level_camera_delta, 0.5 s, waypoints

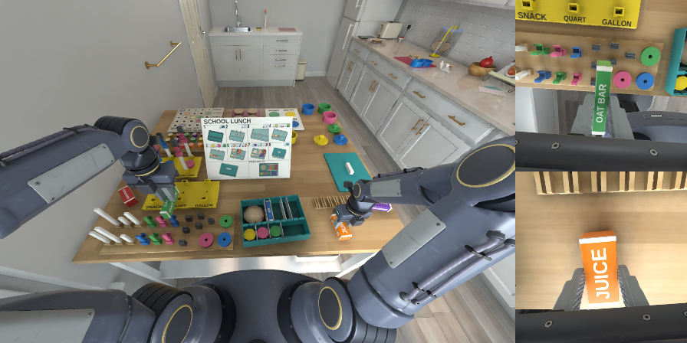R 335 649 293, 0 100 -1, 99 0 13, 41. L -269 433 280, 0 100 -1, 100 0 2, 17. Base. Head -2 49. Camera 693, 0 75 66, 100 0 0

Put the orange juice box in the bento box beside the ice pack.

R481437504501500500497 L500500500500500500497
